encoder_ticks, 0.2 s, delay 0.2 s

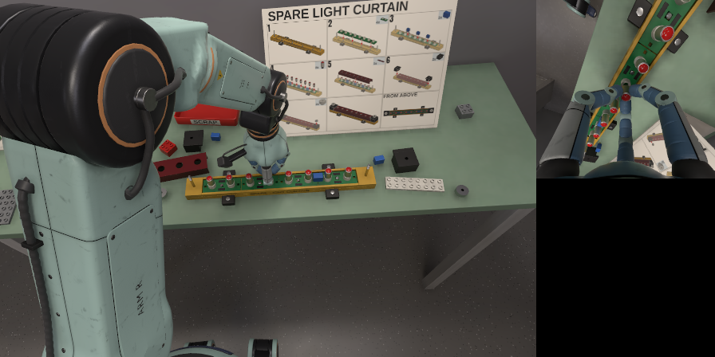R joints 22 18 113 6 40 -27, 397 -162 65, 1 1 -100, 100 0 1, 11, tips 0 -13 147, 12 7 147, -12 7 147. Torso joints 253. Base. Camera -29 -196 722, 53 5 -85, -3 -100 -7
2298,2255,3332,2120,2505,1746,11,0,-13,147,12,7,147,-12,7,147,253,0,0,2048

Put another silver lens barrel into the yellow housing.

2297,2268,3336,2121,2489,1744,0,0,-7,144,5,3,143,-5,3,143,253,0,0,2048
